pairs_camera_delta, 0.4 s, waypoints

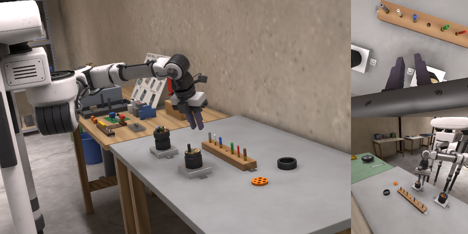R 72 28 1510, 30 82 49, 80 6 -59, 19. Base. Camera 1408, -11 -96 -25

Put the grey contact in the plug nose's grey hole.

position x=+45 y=-17 z=+122 rotation rx=+0.4 ry=+0.0 rz=-0.2 | base forward=+0 left=+0 turn_left=+0.0
